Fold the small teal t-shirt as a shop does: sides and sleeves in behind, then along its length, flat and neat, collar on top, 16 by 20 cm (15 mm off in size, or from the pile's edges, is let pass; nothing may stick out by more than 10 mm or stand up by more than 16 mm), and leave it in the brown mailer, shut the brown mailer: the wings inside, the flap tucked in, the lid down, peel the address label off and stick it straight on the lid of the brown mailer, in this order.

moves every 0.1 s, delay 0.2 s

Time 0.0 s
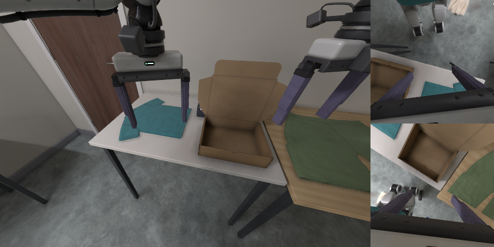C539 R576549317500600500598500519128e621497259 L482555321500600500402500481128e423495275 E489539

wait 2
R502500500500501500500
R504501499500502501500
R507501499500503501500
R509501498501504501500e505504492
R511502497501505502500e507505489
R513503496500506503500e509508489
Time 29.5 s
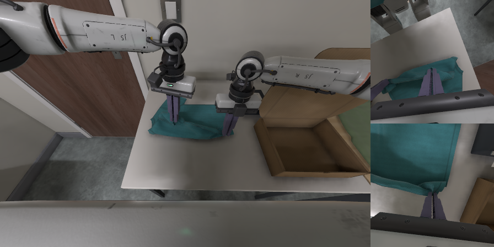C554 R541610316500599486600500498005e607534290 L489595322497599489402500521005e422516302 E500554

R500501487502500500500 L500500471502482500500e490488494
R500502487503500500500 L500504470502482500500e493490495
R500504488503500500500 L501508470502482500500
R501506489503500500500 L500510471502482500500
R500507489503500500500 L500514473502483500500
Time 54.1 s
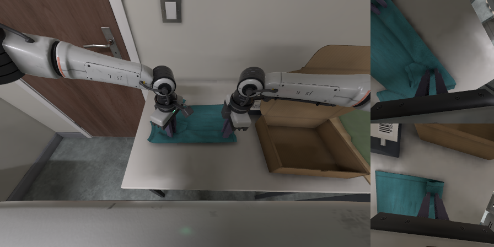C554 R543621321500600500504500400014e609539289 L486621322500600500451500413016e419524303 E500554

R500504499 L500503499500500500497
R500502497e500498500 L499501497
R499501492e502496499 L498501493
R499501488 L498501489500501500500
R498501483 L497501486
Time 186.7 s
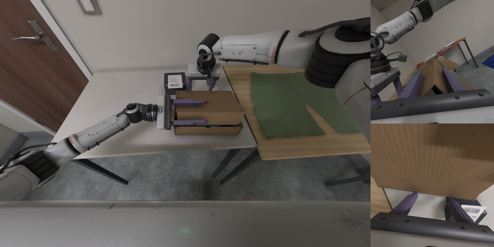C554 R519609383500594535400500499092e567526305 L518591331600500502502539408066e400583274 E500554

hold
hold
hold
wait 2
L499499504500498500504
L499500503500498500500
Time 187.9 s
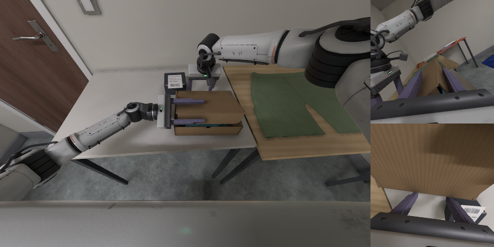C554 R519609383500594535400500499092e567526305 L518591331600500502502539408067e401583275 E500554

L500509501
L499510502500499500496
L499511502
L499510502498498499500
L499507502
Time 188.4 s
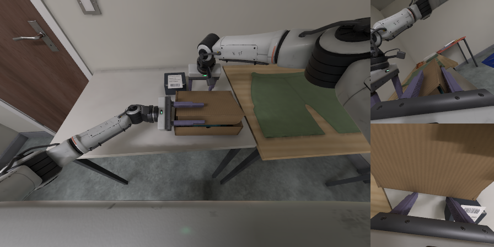C554 R519609383500594535400500499092e567526306 L518595331600500502502539408058e401585273 E500554

L499504503498499500500
hold
L499501503
hold
hold
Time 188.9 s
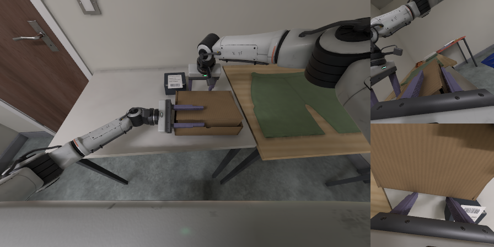C554 R519609383500594535400500499092e567526306 L518597330600501502502539408058e402586273 E500554

L500499499496499500500
L500498494493498501500
L500497491490499502500
L500499490488500502500
L500500491487500501500
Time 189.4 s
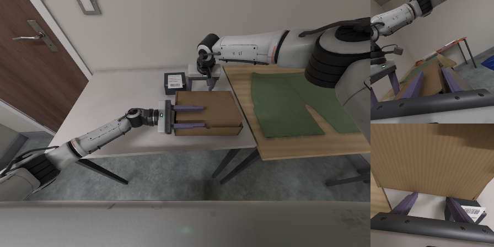C554 R519610382500594534400500499092e567526305 L518597328600503504503531405057e399584272 E500554

L500502494489499501500
L500501497
hold
hold
R500500500 L500497497
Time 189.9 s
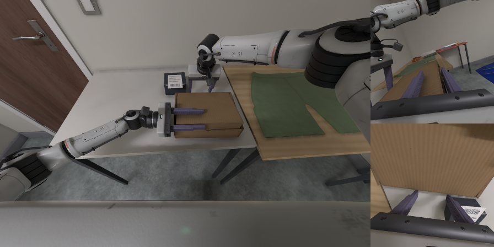C554 R519610382500594534400500499092e567526305 L518597325600504504503517402057e397582272 E500554

L500494494498501501500
L500495492496500502500
L500499492494500502500
L500503495492500501500
L500506498491500500500
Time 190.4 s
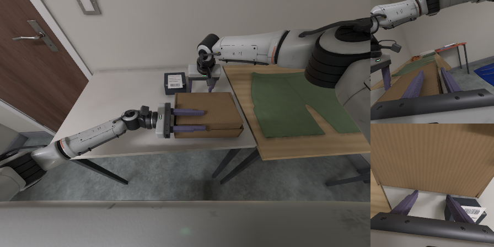C554 R519610382500594534400500499092e567526305 L518595322600507503503510401057e394580272 E500554

L500509499492499500500
L500509500493499500500
L500509500493500500500
L500509501493500500500
L500508501494499500500
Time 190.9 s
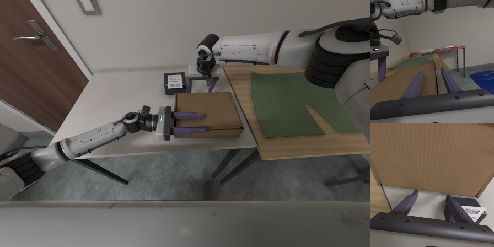C554 R519610382500594534400500499092e567526305 L518599322600507503503497400057e395581272 E500554

L500507501495499500500
L500506501497500500500
L500505500
L500503500
hold
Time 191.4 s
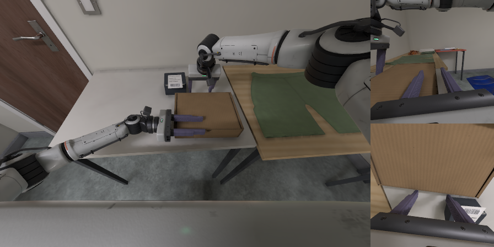C554 R519610382500594534400500499092e567526305 L518602322600506503504490401057e396582271 E500554

hold
L500500500
L500498500
L500495500
L500492500
L500489500
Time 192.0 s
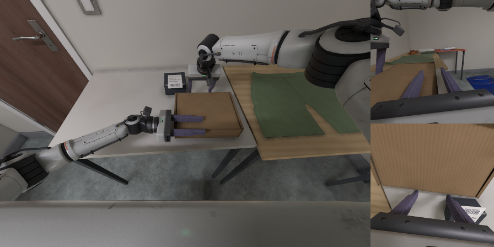C554 R519610382500594534400500499092e567526305 L518601322600507503504490401057e395582271 E500554

L499487500
L496487500
L495489500
L497492501
hold
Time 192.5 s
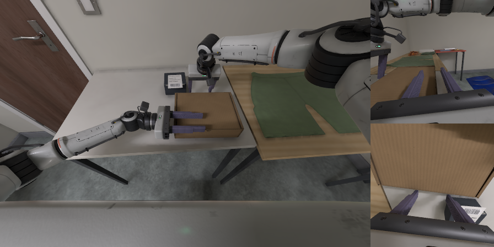C554 R519610382500594534400500499092e567526305 L517595322600507503504490401057e393578272 E500554

hold
hold
L494498502
L487495505499499500496
L483494507497498499500
L483494508495497497494
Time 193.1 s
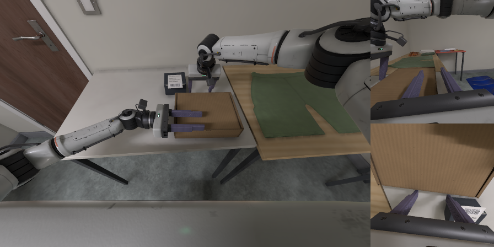C554 R519610382500594534400500499092e567526305 L514593323600507504505489401057e391577271 E500554

L482495510492494495500
L481495510490492494500
L484496509490493495500
L488497508491494495500
L489498507492494495500
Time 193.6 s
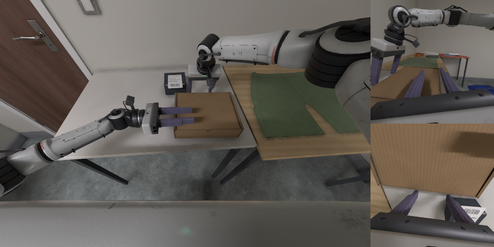C554 R519610382500594534400500499092e567526305 L505590328599500514514474404051e387577265 E500554

L489499507492494496497
L489499507491493495500
L489499508490492495496
L489499508490493495500
L489499509490493494500e496501491
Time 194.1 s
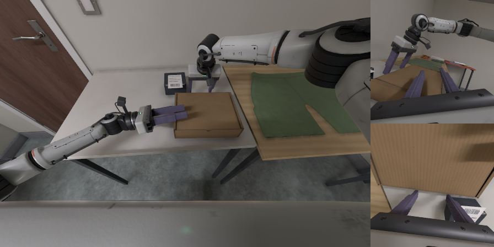C554 R519610382500594534400500499092e567526305 L499590332597495525521459411051e384579259 E500554

L489500509489492494500
L489500509489492494500
L489500509489492494494
L489501510489491494500
L490501510489491494500
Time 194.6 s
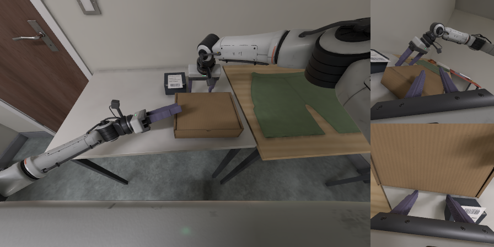C554 R519610382500594534400500499092e567526305 L493589336591492540527440425043e382580254 E500554

L490501510489491494500
L490501511488491494500
L490501511488492494497
L490501511489492494500
L491501511489491493500
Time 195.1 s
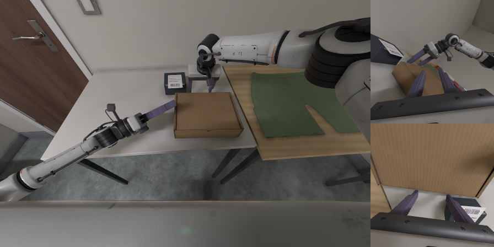C554 R519610382500594534400500499092e567526305 L487590342582493556530422446040e382583248 E500554

L491502511488491493500
L491502511488491494500
L492503512489491494500
L492503512489491494497
L492503512489492494500
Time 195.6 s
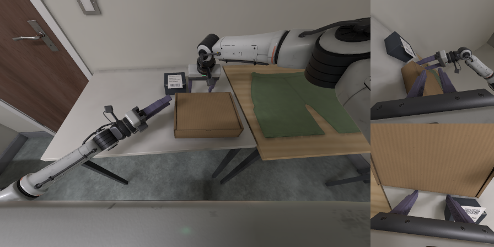C554 R519610382500594534400500499092e567526305 L482591348572497570527409469040e386588244 E500554

L493503512489492494500
L494503513489492495500
L495503513490492495500
L495503513490492495500
L495504512490492495496
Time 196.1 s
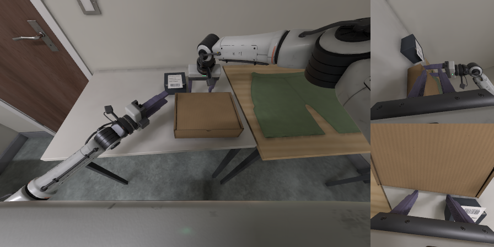C554 R519610382500594534400500499092e567526305 L478593356559507580519402494037e391593243 E500554

L496503512491493495500
L497504512492494495500
L497504513492494496500
L498504513491494496497e517509507
L499505516490493495500e522511510
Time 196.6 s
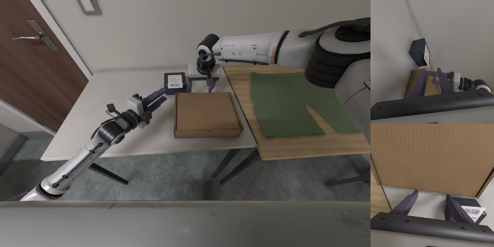C554 R519610382500594534400500499092e567526305 L476595362550516585509401513033e398597246 E500554

L500507520490492495500e525510514
L502508521491493495500e523507516
L504508519493495496496e519504515
L505507516e515502513
L506506514499499500500e511500510
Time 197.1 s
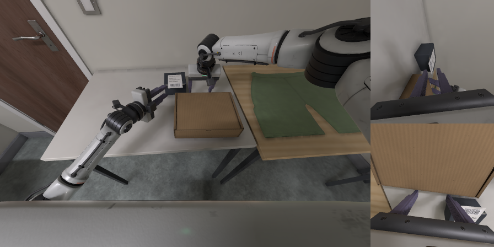C554 R519610382500594534400500499092e567526305 L477598371542526587499404529026e409601253 E500554

L504504508e506500506
Le502500502
L499500500
hold
hold
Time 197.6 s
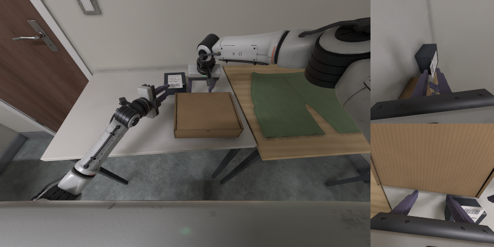C554 R519610382500594534400500499092e567526305 L478600376541527587498405531026e412601256 E500554

hold
L504503506503500500500
L508506511506500500500
L510507514506500500500
L509505513505500501500
L507502512504500501500
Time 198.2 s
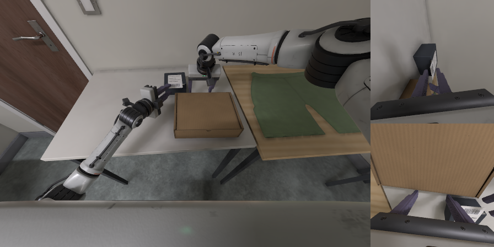C554 R519610382500594534400500499092e567526305 L481602380541522589498403525026e416602257 E500554

L506501510
L505500508501500500500
L504500506
hold
hold
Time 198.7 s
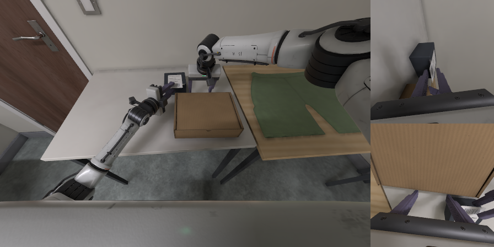C554 R519610382500594534400500499092e567526305 L484603385540518590499402521026e420602260 E500554

hold
L500500501
L501500502500500500474
L501500501
hold
hold
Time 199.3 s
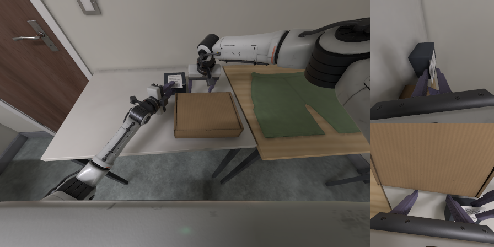C554 R519610382500594534400500499092e567526305 L485603386540518590499402521026e421602261 E500554

hold
hold
hold
hold
hold
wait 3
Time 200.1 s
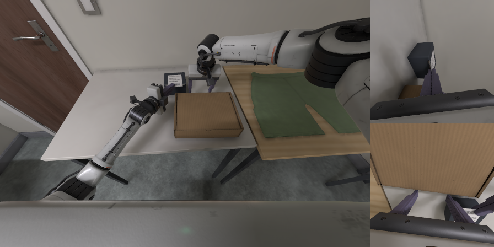C554 R519610382500594534400500499092e567526305 L485603386540518590499402520000e421602261 E500554

L500500500495499499500
L500497501491499499500
L500495502490500500500
L500493502489500499500
L500492503489500499500
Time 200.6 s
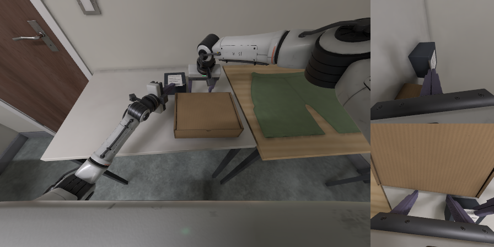C554 R519610382500594534400500499092e567526305 L485602386540527588498405530000e419600264 E500554

L500492504489500499500
L500492505489500499500
L500492504488500499500
L499492503489500500500
L499492503491500500500
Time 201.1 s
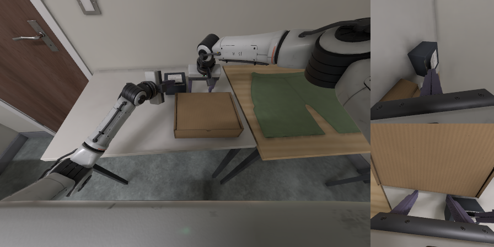C554 R519610382500594534400500499092e567526305 L484598388541544580496413550000e418593275 E500554

L500493502493500499500
L501494502495500499500
L500496501
L500499500499500500500
hold
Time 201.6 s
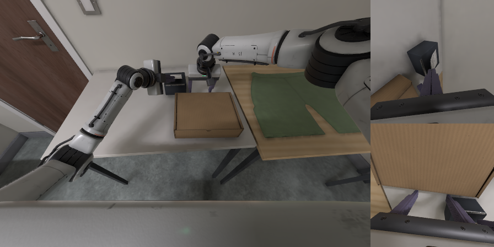C554 R519610382500594534400500499092e567526305 L484595389542553574495420560000e419588281 E500554

hold
L500495502
L500490504
L500486503502500500500
L500485500504500501500
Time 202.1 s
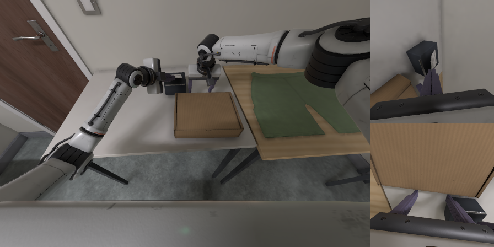C554 R519610382500594534400500499092e567526305 L484592390542553574495420560000e419587282 E500554

L499483497506500501500
L500483493507500500500
L501484487508500500500
L502486483508501501500
L503489479508501501500
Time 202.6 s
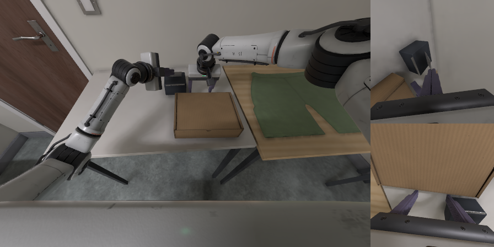C554 R519610382500594534400500499092e567526305 L484584387541545579496414551000e417588280 E500554

L504492478507501500500e497513483
L504496486504501500500
hold
L500501500
hold
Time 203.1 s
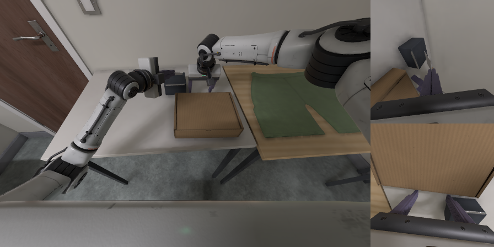C554 R519610382500594534400500499092e567526305 L486580379542537583497409542000e415592274 E500554

hold
L500500500
R500499500500500500496 L500500499
R500496500498500500500 L500500495501500500500
R501492501497500500495 L500500489502500500500
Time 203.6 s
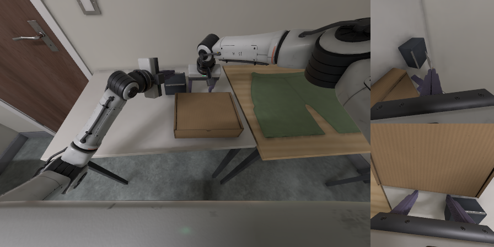C554 R519610382500594534400500499092e567526305 L486580378542537583497409542000e415592273 E500554

R501489501496500500500 L501500485502500500500
R501488500496500500495 L501501484502500500500
R501487500496500500500 L502501483502501500500
R501486500496500500495 L502501481502501500500
R501485500497500500500 L503501480502500500500
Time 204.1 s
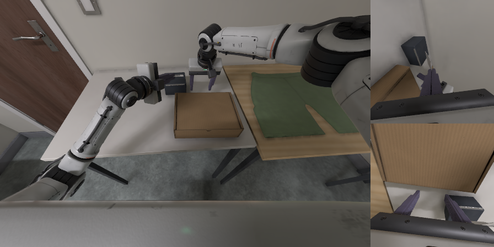C554 R519604383500596527400500499082e565526305 L486580371542534584498408539000e413596268 E500554

R502485499497500500495 L504501480502500500500
R502484499496500500500 L506501480502500500500
R502483498496500500496 L506501479502500500500
R502484497496500500500 L508501479502501500500
R503484496496500500500 L510501479
